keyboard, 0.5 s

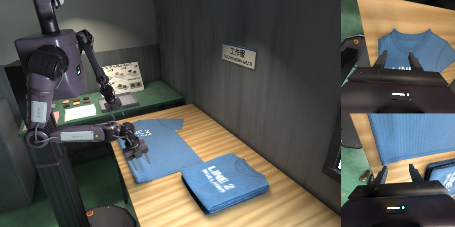R -186 736 950, 22 97 9, 90 -23 37, 59. L -419 736 1519, 22 97 8, 90 -23 37, 59. Base. Camera 842, -3 44 90, 100 6 0

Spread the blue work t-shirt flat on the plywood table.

R> d16 r1 w6 k1 j3 L> d16 r1 w7 k1 j3
